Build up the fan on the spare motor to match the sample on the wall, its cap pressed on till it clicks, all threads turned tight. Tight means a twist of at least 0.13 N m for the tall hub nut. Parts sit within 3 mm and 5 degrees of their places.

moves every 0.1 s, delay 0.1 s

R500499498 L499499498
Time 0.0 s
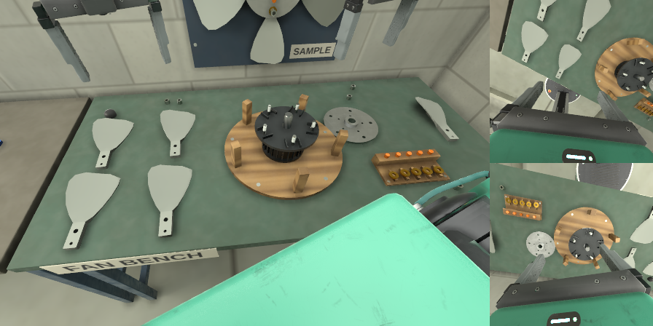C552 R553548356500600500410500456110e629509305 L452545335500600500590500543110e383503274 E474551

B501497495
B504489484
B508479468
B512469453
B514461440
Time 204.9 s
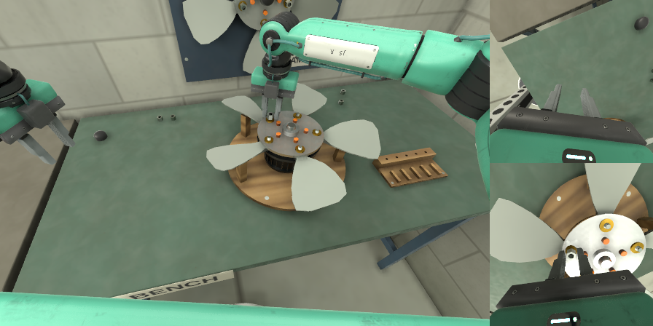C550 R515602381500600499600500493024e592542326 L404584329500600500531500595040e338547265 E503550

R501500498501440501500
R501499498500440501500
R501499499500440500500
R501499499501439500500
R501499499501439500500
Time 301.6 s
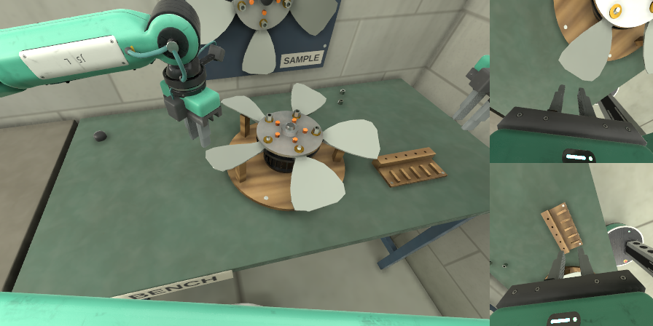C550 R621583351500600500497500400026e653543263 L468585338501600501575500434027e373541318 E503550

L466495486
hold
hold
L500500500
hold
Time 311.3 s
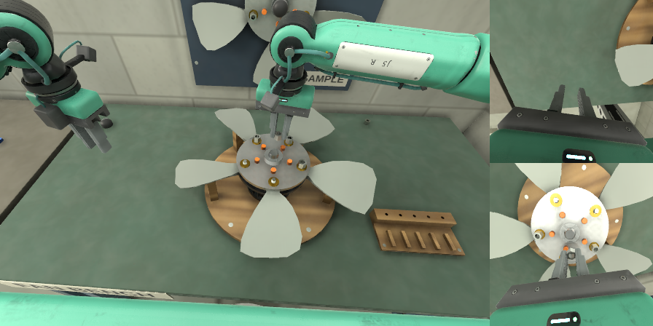C550 R512593348500600500401500511016e599541323 L422584333500600500594500465027e345547284 E503550

R454498472500460500500
R471503481499474500500
R491507493499490501500
R501507499
R503504500
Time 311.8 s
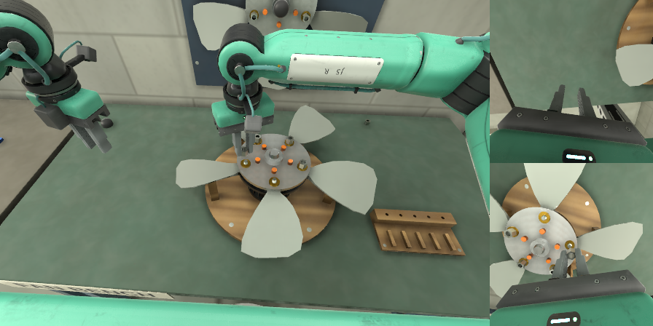C550 R496595339500600499407500464016e590542327 L422584333500600500594500465027e346547284 E503550

R501502499
hold
hold
hold
hold
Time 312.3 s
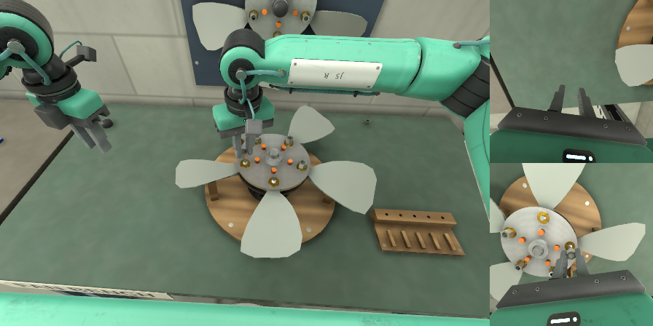C550 R496596339500600499406500465016e589543327 L422584333500600500594500465027e346547284 E503550

hold
R502499499
hold
hold
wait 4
R502507499501500499500
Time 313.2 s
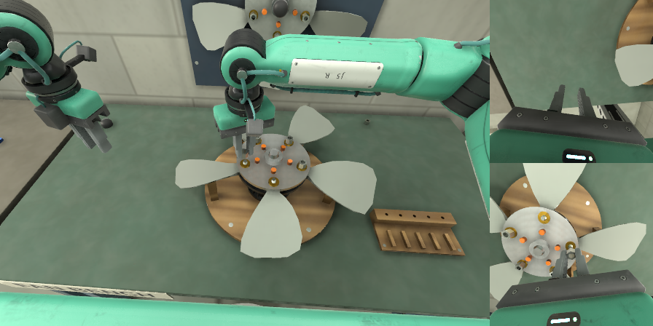C550 R496596339500600499406500465016e589543327 L422584333500600500594500465027e345547284 E503550

R503513499
R503513498
R502507499
R501504499
R501504499
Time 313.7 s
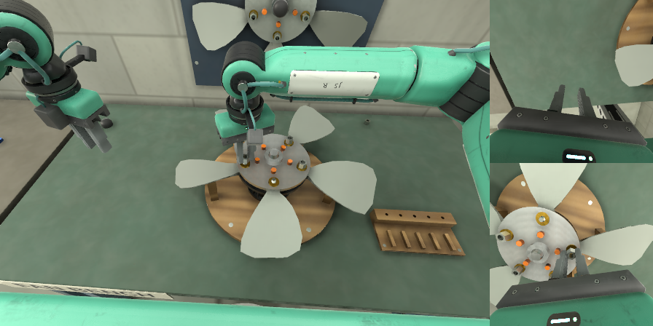C550 R497601339501600500406501465016e590545327 L422584333500600500594500465027e345547284 E503550

hold
hold
hold
R501502499500523500500
R501502499501547500500
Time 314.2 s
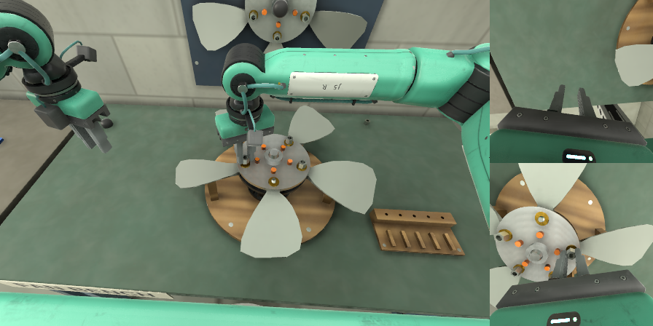C550 R497601339501600500403501476016e590545328 L422584333500600500594500465027e345547284 E503550

R501502499501557500500
R501502499500559500500e501494499
R501502499500559500500
R501502499501558500500
R501502499501558500500
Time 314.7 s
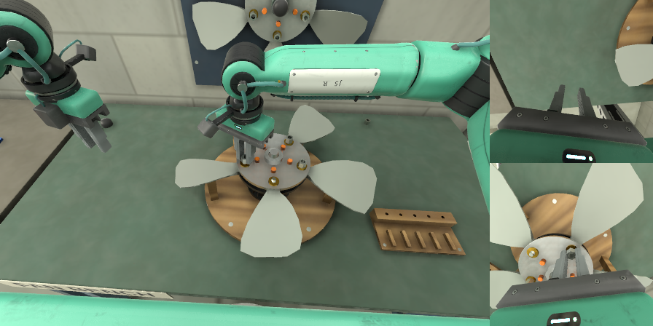C550 R497601339501600500429500571016e589542327 L422583333500600500594500465027e346547284 E503550

R501502499500559500500
R501502499500559501500
R501502499501559501500
R501502499501559500500
R501502499500559500500e499491499
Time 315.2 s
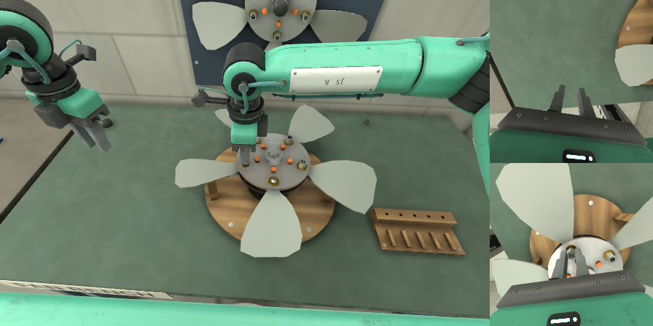C550 R497601339500600500526500597016e590539327 L422583333500600500594500465027e345547284 E503550

R501502499500559500500
R501502499500559500500
R501502499500559500500
R501502499500559500500
R501502499501559500500
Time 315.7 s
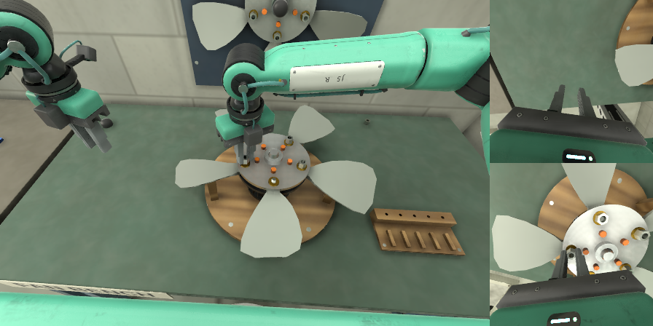C550 R497601339500600500597500525016e589535326 L422583333500600500594500465027e345547284 E503550

R501502499501559500500
R501502499500559500500
R501502499500559500500
R501502499500559500500e498489498
R501502499500556500500
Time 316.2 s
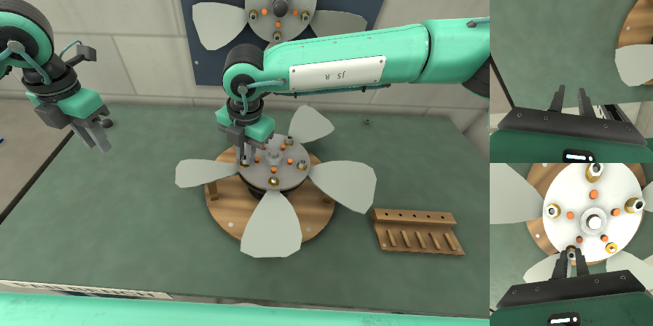C550 R497601339500600501571500429016e588530325 L422583333500600500594500465027e345547284 E503550

R501502499500536500500
L501499499
R501501499500503500500
hold
hold
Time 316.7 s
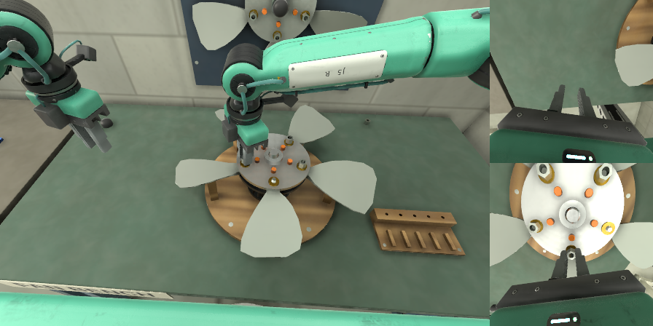C550 R497601339501600501545500410016e588528325 L422583333500600500594500465027e346547284 E503550

R501501499500500500510
R501501499500500500508
hold
hold
R500499498500496500500
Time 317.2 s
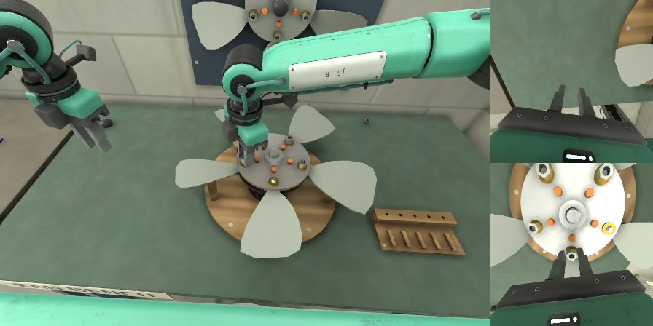C550 R497602339501600500545500410024e588528325 L422583333500600500594500465027e345547284 E503550

R500499498500476500500
R501500499500453500500
R502500499500442500500
R501500499500439500500
R501499499500440500500e501509502
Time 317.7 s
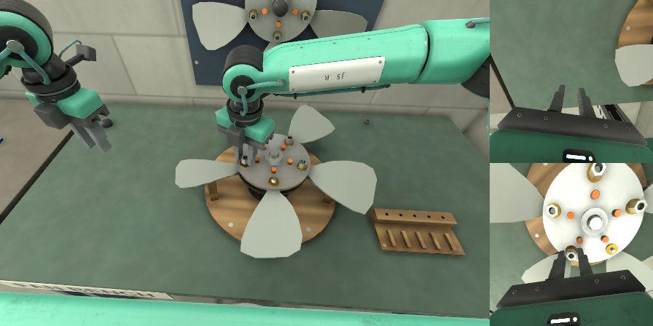C550 R497602339501600501594500466024e589533326 L422583333500600500594500465027e345547284 E503550

R501499499500439500500
R501499499500440500500
R501500499500439500500
R501499499500440500500e502507501
R501499499500439500500
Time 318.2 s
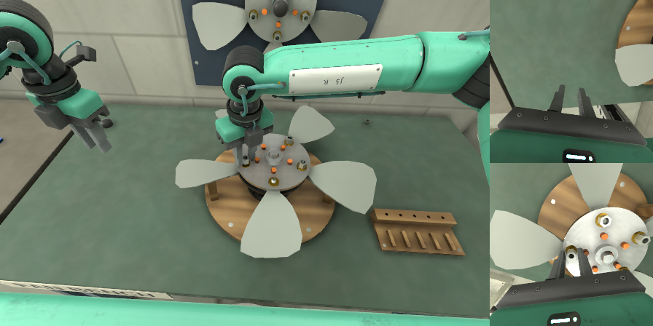C550 R497602339500600501573499568024e589537326 L422584333500600500594500465027e345547284 E503550

R501499499500440500500
R501500499499439500500
R501499499500440500500e500506501
R501500499500439500500
R501499498500440500500
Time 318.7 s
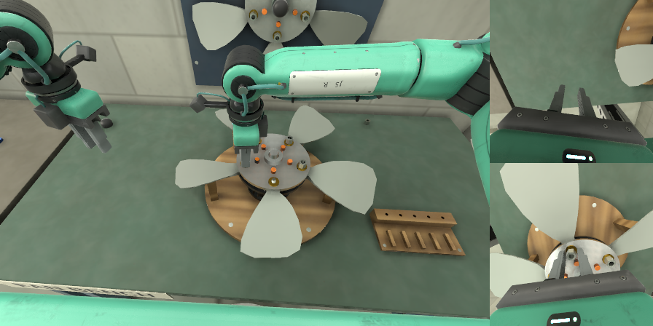C550 R497602339500600501473499596024e590541327 L422584333500600500594500465027e345547284 E503550

R501500499499439500500
R501499499500439500500e498505501
R501500499500439500500
R501499498500439500500
R501499499500440500500
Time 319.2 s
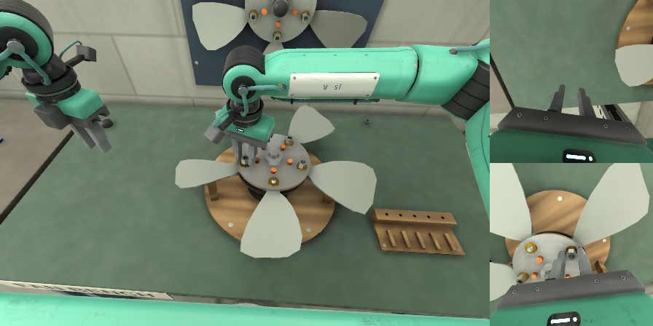C550 R497602339500600500402500520024e590544327 L422584333500600500594500465027e345547284 E503550

R501499499500440500500e498504501
R501499499500439500500
R501500499500439499500
R501500499500443499476
R501499499500464500500
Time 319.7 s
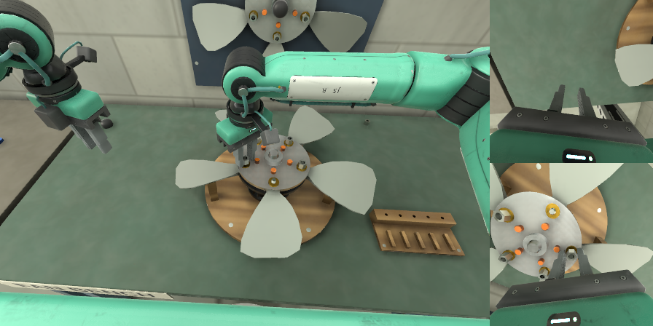C550 R497603339501600500435501424021e590547328 L422584333500600500594500465027e345547284 E503550

hold
R501499499500498500500
R501499499500504500500
R501499499500524500500
R501499499501546500500e498495500
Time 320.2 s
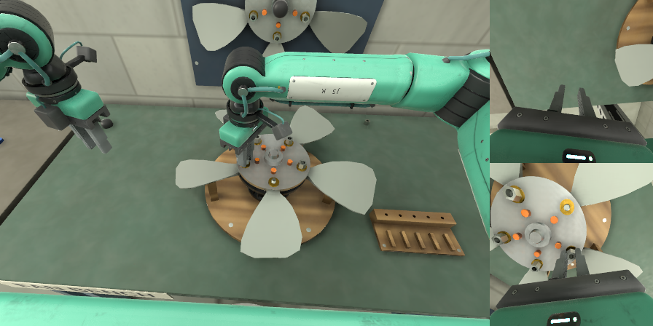C550 R497603339501600500434501425016e590548328 L422584333500600500594500465027e345547284 E503550

R501499499501558500500
R501499499501561500500
R501499499501561500500
R501499499501561500500e501493499
R501498499501561500500
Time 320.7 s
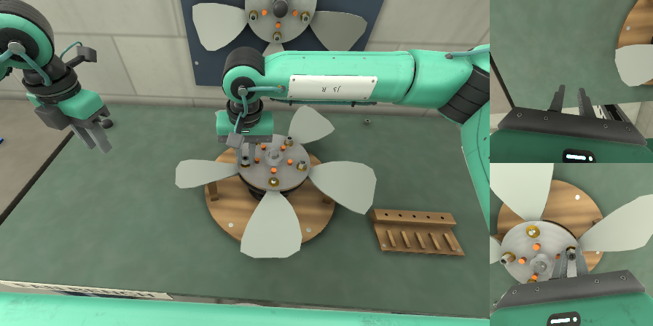C550 R497602339501600500402501521016e590545327 L422584333500600500594500465027e345547284 E503550

R501498499501560500500
R501498499501561500500
R501498499501561500500
R501498499501561500500
R501498499501561500500e499491499
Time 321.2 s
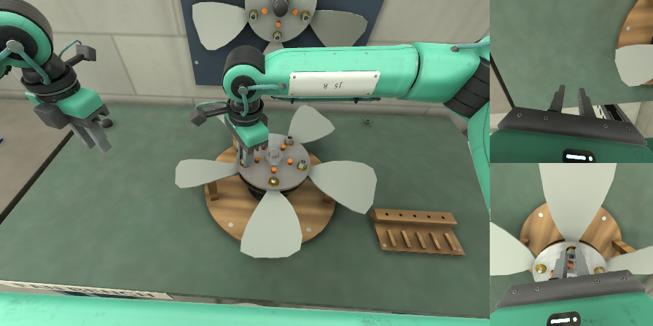C550 R497602339500600500474500596016e590542327 L422583333500600500594500465027e345547284 E503550

R501498499501561500500
R501498499501561500500
R501498499501561500500
R501498499501561500500
R501498499500560500500e498490499
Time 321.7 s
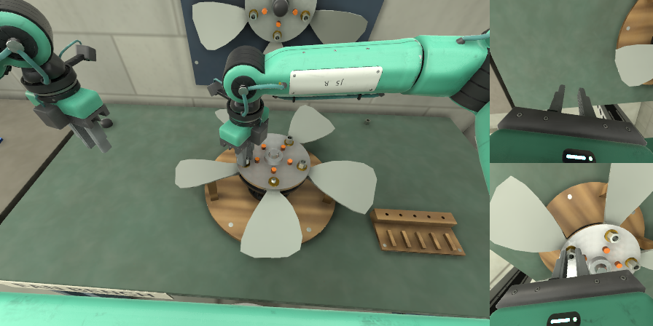C550 R497602339500600500574500568016e590538326 L422583333500600500594500465027e345547284 E503550

R501498499500560500500
R501498499501560500500
R501498499501561500500
R501498499500561500500
R501497499500561500500
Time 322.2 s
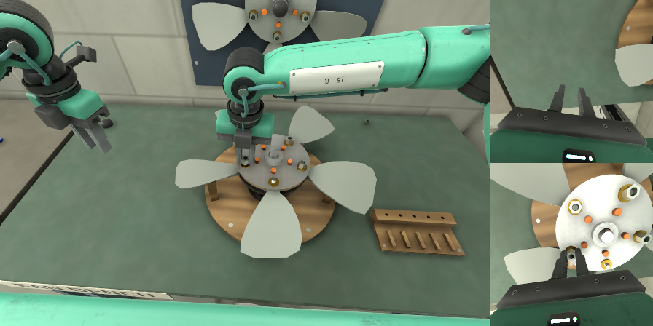C550 R497603339500600500594500466016e589534326 L422584333500600500594500465027e345547284 E503550

R501497499501560500500
R501497499500557500500e496488498
R501497499500536500500
R501497499501514500500
hold
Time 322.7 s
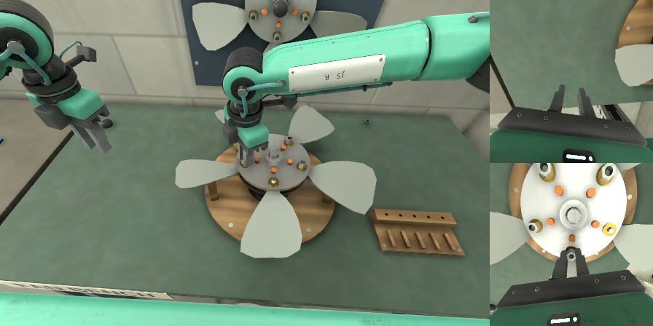C550 R497603339500600501545500411016e588529325 L422584333500600500594500465027e345547284 E503550

hold
R501497499500500500510
R501497499500500500508
hold
hold
R501500498500496500500
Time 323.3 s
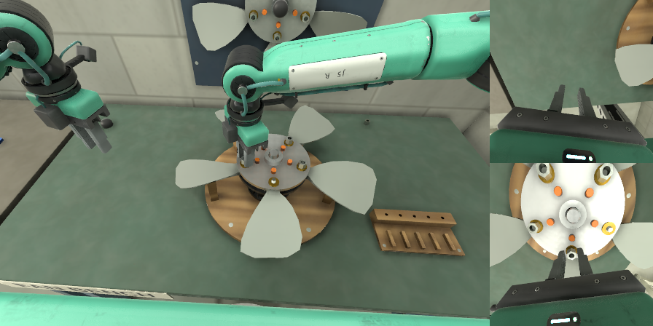C550 R497602339500600501545500411024e588529325 L422584333500600500594500465027e345547284 E503550

R501500498500476500500
R501500499500454500500
R501500499500442500500
R501499499500440500500
R501499499500439500500e500509502
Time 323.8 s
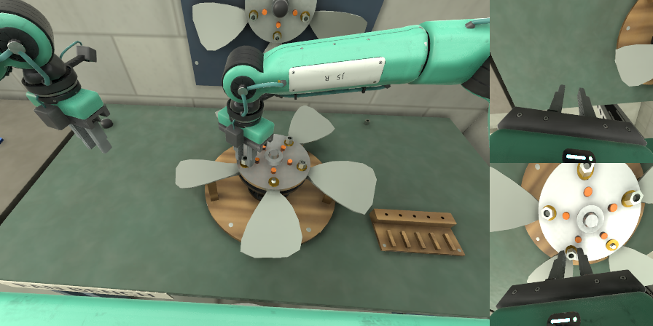C550 R497602339500600500590500456024e589534326 L422584333500600500594500465027e345547284 E503550

R501499499500439500500
R501499499500440500500
R501499499500439500500
R501499499500439500500e501507501
R501500499500439500500
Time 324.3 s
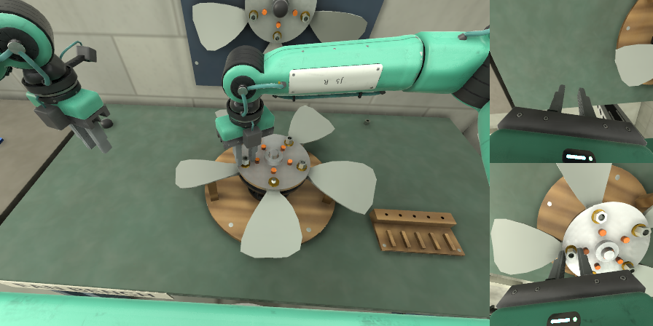C550 R497602339500600500580499560024e589538326 L422584333500600500594500465027e345547284 E503550

R501499499500440500500
R501499499500439500500
R501499499500439500500e500506501
R501500498500440500500
R501499498499440500500
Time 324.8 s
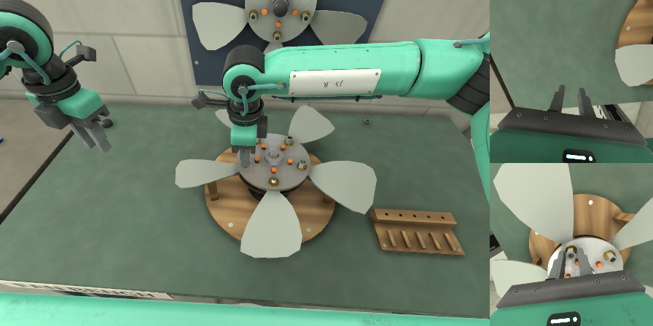C550 R497602339501600501484499599024e590541327 L422583333500600500594500465027e345547284 E503550

R501499499499439500500
R501499500500439500500e499506501
R501500499500440500500
R501499498500440500500
R501499499500440500500
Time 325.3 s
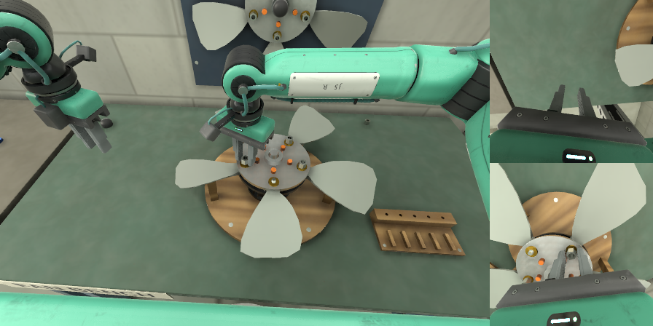C550 R497602339501600500405500531024e590545327 L422584333500600500594500465027e345547284 E503550

R501499499500440500500e498504501
R501499499500439500500
R501499499500439500500
R501500499500443499476
R501499499500463499500
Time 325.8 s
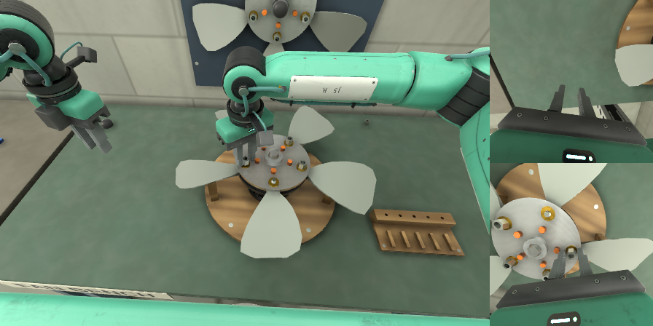C550 R497602339500600500428501431024e590548328 L422584333500600500594500465027e345547284 E503550

R500499499500485500500
hold
R501499499500504500500
R501499499500525500500e499496500
R501499499501547501500
